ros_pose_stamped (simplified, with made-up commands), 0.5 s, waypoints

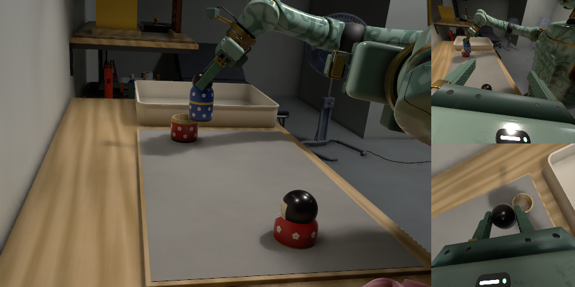R 701 -212 176, 58 12 -81, 22 -98 1, 47. L 378 268 300, 6 -99 -12, -99 -5 -9, 110. Camera 464 762 367, 19 -93 -32, -97 -22 7
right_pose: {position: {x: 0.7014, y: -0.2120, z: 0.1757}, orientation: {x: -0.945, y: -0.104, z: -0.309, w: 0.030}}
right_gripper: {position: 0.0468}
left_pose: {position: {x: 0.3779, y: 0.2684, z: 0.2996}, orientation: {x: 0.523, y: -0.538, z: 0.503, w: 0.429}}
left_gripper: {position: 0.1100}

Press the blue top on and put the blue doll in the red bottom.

right_pose: {position: {x: 0.7503, y: -0.2593, z: 0.1681}, orientation: {x: -0.945, y: -0.104, z: -0.310, w: 0.031}}
right_gripper: {position: 0.0369}
left_pose: {position: {x: 0.3781, y: 0.2682, z: 0.2995}, orientation: {x: 0.523, y: -0.538, z: 0.503, w: 0.429}}
